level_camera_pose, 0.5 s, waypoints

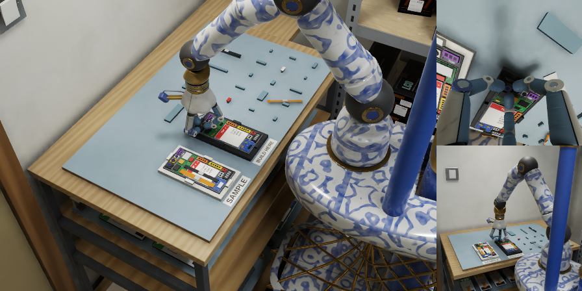R -83 1088 1058, 0 100 0, 52 0 85, 15, tips 0 -17 132, 13 8 133, -13 7 133. Base. Camera 1120, -2 74 67, 100 3 0
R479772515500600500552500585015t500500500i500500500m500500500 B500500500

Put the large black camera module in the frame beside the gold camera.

R479772515500600500552500585016t500499500 B500499500
